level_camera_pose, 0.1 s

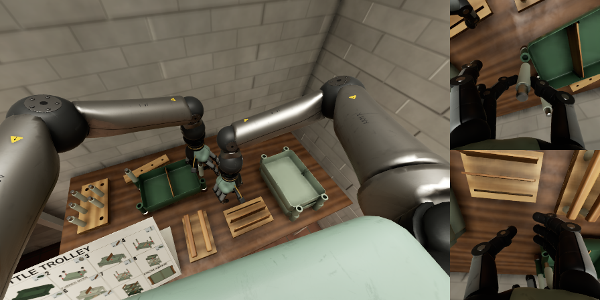R 15 669 299, -1 100 1, -86 0 -52, 27, tips 0 -23 145, 23 22 147, 0 22 147, -23 21 146. L -103 625 396, -1 100 1, -99 -1 11, 14, tips 0 15 143, 23 -77 145, 0 -16 146, -23 -80 145. Base. Camera 830, 0 79 61, 100 0 0
R504667325499600501414500448027t500500500i500500500m500500500r500500500 L474656349499600501401499511014t500500500i500500500m500500500r500500500 B500500500

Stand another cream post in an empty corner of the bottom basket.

Ri500499500m500499500r500501500 L474658348502600500401502511000t500462474m500554451
